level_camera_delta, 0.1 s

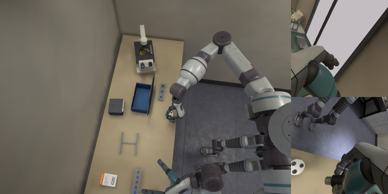R 153 1344 398, -56 81 -20, 69 31 -66, 25, tips 22 35 153, 34 79 154, 9 81 155. L 19 941 -4, -77 46 44, 49 -2 87, 119, tips 21 14 152, 30 -130 154, 6 -130 154. Base. Camera 1518, -2 92 38, 100 2 0

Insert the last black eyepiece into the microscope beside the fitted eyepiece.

R503465545515497502485t501518495i498490497m500490497 L500500500500500500500 B500500500
